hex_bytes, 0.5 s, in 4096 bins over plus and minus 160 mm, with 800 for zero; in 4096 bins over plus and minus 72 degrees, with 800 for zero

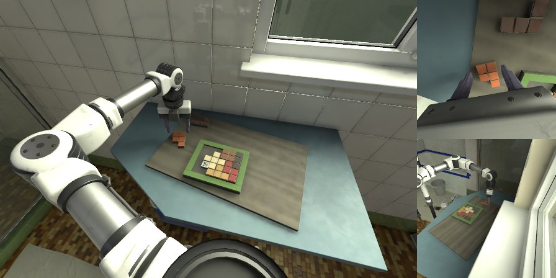R -119 499 521, 0 100 0, 100 0 2, 63. Base. Camera 555, 0 73 68, 100 0 0

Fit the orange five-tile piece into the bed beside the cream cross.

80E8059228008008006D1800800800
